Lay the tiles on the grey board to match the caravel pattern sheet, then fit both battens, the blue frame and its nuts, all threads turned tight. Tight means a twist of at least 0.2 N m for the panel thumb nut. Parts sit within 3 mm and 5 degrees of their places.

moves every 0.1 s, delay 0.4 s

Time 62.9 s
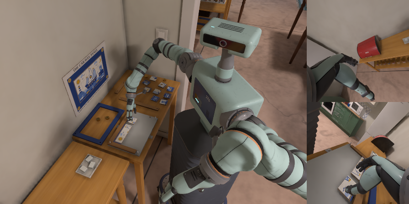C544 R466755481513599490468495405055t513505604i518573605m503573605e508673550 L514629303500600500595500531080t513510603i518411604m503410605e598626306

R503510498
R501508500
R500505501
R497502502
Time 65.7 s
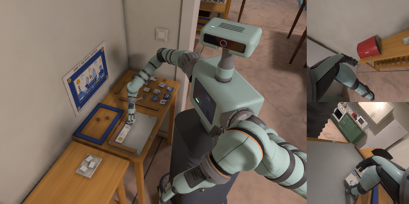C544 R464765479497597478488477403055t512505604i518573605m503573605e514688549 L514629304500600500595500531080t513510603i518411604m503410605e598626306

Rt500503500
hold
R501500499t500504500e509513499
Rt499504500e519525497
Re524532494
Rt500505500e525535489
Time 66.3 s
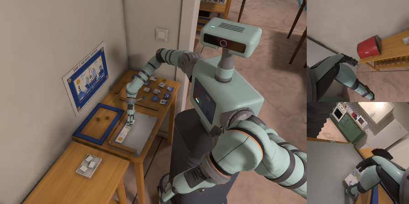C544 R463765478497597478488478403057t513504605i518573605m503573605e513689548 L514629304500600500595500531080t513510603i518411604m503410605e598626306

Re525536485
Rt500505500e524537480
Re523537475
Rt499506500e520535470
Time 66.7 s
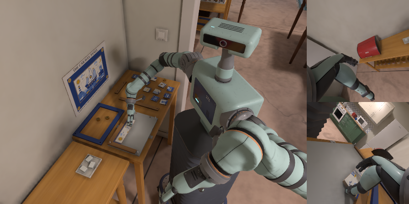C544 R464765478497597478488478403057t513504604i518573605m503573605e519697546 L514629304500600500595500531080t513510603i518411604m503410605e598626306

Re513523478
hold
hold
hold
